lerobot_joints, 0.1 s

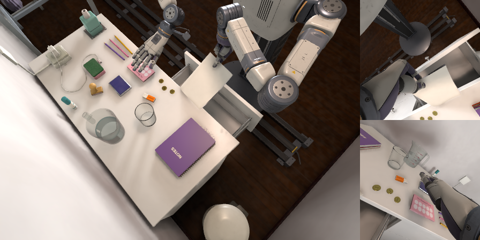R joints 107 55 -123 130 -152 64 -83, 531 -199 874, 26 0 -97, 97 0 26, 28, tips 56 104 74, 26 141 101, 5 154 102, -17 145 97, -40 122 85. L joints 86 16 -83 128 86 -99 -68, 355 15 905, 67 1 -74, 74 1 67, 0, tips 15 -39 126, 16 -53 126, 7 -44 67, -10 -42 59, -22 -41 54. Torso joints 599. Base. Camera 805 364 1714, -19 -31 -93, -74 67 -7
{"right_j1.pos": 106.9, "right_j2.pos": 55.0, "right_j3.pos": -123.0, "right_j4.pos": 130.0, "right_j5.pos": -151.8, "right_j6.pos": 64.4, "right_j7.pos": -82.7, "right_grip.pos": 29, "right_thumb_x.pos": 55.6, "right_thumb_y.pos": 104.2, "right_thumb_z.pos": 74.0, "right_index_x.pos": 26.3, "right_index_y.pos": 140.5, "right_index_z.pos": 100.7, "right_middle_x.pos": 4.7, "right_middle_y.pos": 153.6, "right_middle_z.pos": 101.6, "right_ring_x.pos": -17.3, "right_ring_y.pos": 145.1, "right_ring_z.pos": 97.3, "right_little_x.pos": -39.8, "right_little_y.pos": 122.5, "right_little_z.pos": 85.0, "left_j1.pos": 86.4, "left_j2.pos": 16.3, "left_j3.pos": -83.1, "left_j4.pos": 128.5, "left_j5.pos": 86.0, "left_j6.pos": -98.8, "left_j7.pos": -68.2, "left_grip.pos": 0, "left_thumb_x.pos": 14.6, "left_thumb_y.pos": -39.1, "left_thumb_z.pos": 125.7, "left_index_x.pos": 16.4, "left_index_y.pos": -52.7, "left_index_z.pos": 126.0, "left_middle_x.pos": 6.6, "left_middle_y.pos": -44.3, "left_middle_z.pos": 66.5, "left_ring_x.pos": -9.7, "left_ring_y.pos": -41.5, "left_ring_z.pos": 59.2, "left_little_x.pos": -21.6, "left_little_y.pos": -40.5, "left_little_z.pos": 53.6, "t1.pos": 599.0, "forward.pos": 0.0, "left.pos": 0.0, "turn_left.pos": 0.0}

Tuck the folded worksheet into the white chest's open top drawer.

{"right_j1.pos": 106.4, "right_j2.pos": 54.9, "right_j3.pos": -123.2, "right_j4.pos": 129.8, "right_j5.pos": -152.4, "right_j6.pos": 64.3, "right_j7.pos": -82.4, "right_grip.pos": 29, "right_thumb_x.pos": 55.4, "right_thumb_y.pos": 104.4, "right_thumb_z.pos": 73.9, "right_index_x.pos": 27.0, "right_index_y.pos": 143.1, "right_index_z.pos": 97.2, "right_middle_x.pos": 4.8, "right_middle_y.pos": 153.6, "right_middle_z.pos": 101.5, "right_ring_x.pos": -17.4, "right_ring_y.pos": 145.1, "right_ring_z.pos": 97.2, "right_little_x.pos": -39.8, "right_little_y.pos": 122.5, "right_little_z.pos": 85.0, "left_j1.pos": 88.9, "left_j2.pos": 15.1, "left_j3.pos": -83.9, "left_j4.pos": 130.3, "left_j5.pos": 90.0, "left_j6.pos": -96.6, "left_j7.pos": -63.0, "left_grip.pos": 0, "left_thumb_x.pos": 15.8, "left_thumb_y.pos": -49.5, "left_thumb_z.pos": 122.2, "left_index_x.pos": 17.9, "left_index_y.pos": -42.3, "left_index_z.pos": 122.5, "left_middle_x.pos": 6.6, "left_middle_y.pos": -44.3, "left_middle_z.pos": 66.5, "left_ring_x.pos": -9.8, "left_ring_y.pos": -41.0, "left_ring_z.pos": 59.8, "left_little_x.pos": -21.3, "left_little_y.pos": -40.5, "left_little_z.pos": 53.5, "t1.pos": 601.8, "forward.pos": 0.0, "left.pos": 0.0, "turn_left.pos": 0.0}
